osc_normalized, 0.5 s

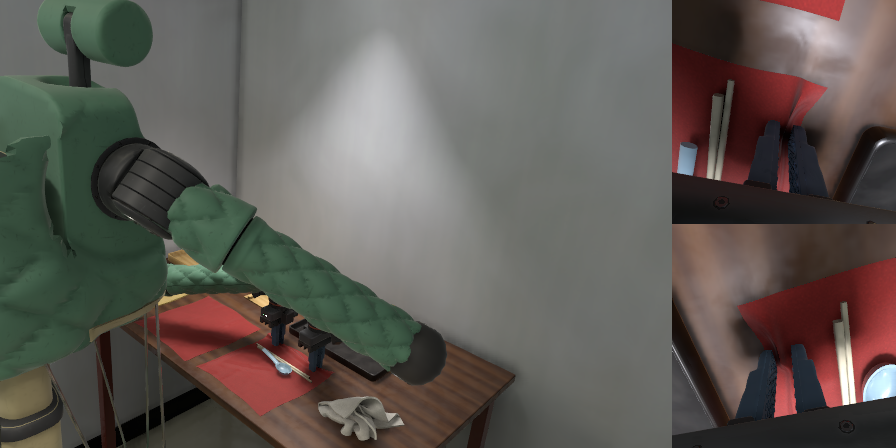R 593 -187 13, 0 1 -100, -100 -1 0, 15. L 596 -26 13, 0 0 -100, 100 1 0, 10. Base. Camera -443 -1088 957, 71 60 -35, 67 -74 9

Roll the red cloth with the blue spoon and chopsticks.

[0.000, 0.000, 0.000, 0.000, 0.009, 0.000, 0.86, -0.007, -0.003, 0.000, 0.000, 0.000, 0.000, 0.87, 0.000, 0.000, 0.000]
